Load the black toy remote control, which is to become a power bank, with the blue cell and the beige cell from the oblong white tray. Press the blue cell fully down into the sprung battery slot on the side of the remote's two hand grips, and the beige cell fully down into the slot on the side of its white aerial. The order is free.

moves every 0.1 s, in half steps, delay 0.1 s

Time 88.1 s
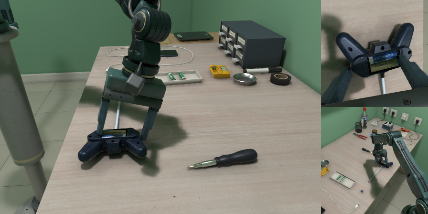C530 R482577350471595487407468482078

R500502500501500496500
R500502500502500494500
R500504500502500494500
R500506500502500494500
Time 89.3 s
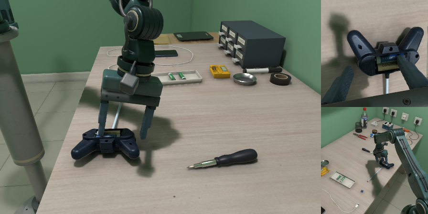C530 R482577350477596487405475481076

R500478500
R500464500
R494462501503506492500
R487466501503512485500
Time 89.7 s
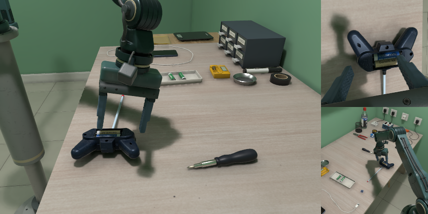C530 R482571351479597488404477482076

R481476499503516482500
R480484500503516482500
R477488501503516482500
R476490500501516481494
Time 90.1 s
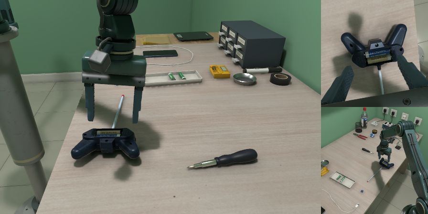C530 R478567351490599492401489491076

R478494499500514483500
R483498500501510488500
hold
R498500499501502498500
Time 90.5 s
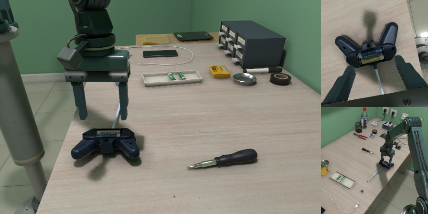C530 R474566351499600493400499501070

hold
hold
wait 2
R498504499500498500460
R498508499500496500460
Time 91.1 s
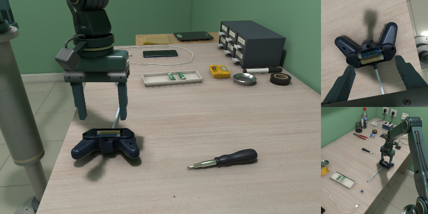C530 R474566350500600493400500501070

R498510499500498500460
R501512498
R501514498500500500460
R500514500500500500469
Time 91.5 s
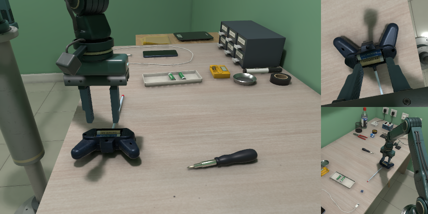C530 R474568350500600493400500500031

R500514500
R500514500
R501512498
R498512499
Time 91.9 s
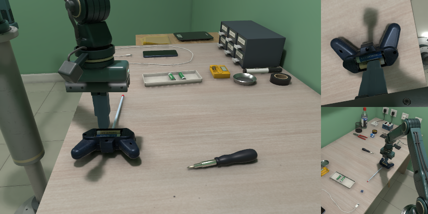C530 R474571350500600493400500500000

R498514499
R498516499
R500516500
R499516502
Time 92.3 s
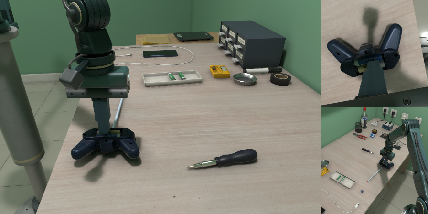C530 R474574350500600493400500500000

R499516502
R498520503
hold
hold
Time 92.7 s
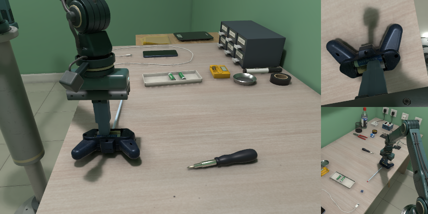C530 R474575350500600493400500500000

hold
R499514502
R499504502
R499496502
R500486500500500500540
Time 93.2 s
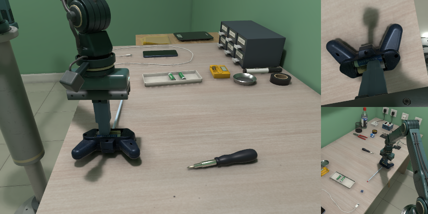C530 R474575350500600493400500500000

R502466501500500500540
R501450506500500500540
R500438514500500500540
R499434522500500500540
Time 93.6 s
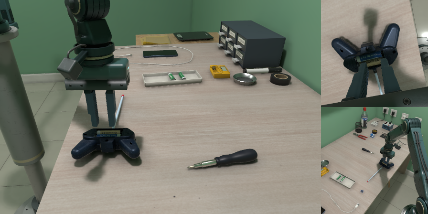C530 R474569350500600493400500500034

R499446522500500500538
R500462520
R501480513
hold
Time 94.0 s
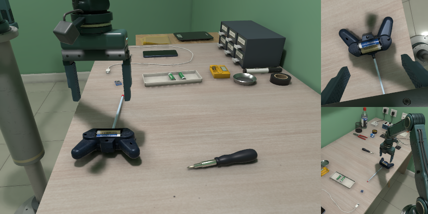C530 R474557355500600493400500500090

hold
hold
hold
hold
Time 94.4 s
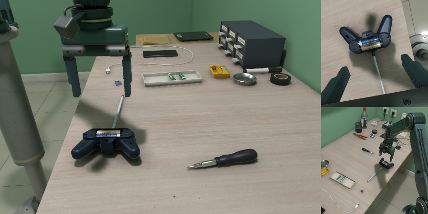C530 R474556355500600493400500500090

hold
hold
hold
hold
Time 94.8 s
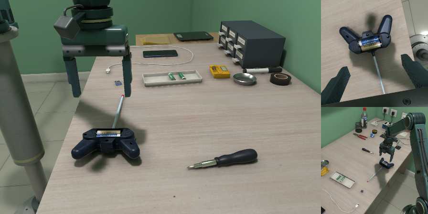C530 R474556355500600493400500500090

done
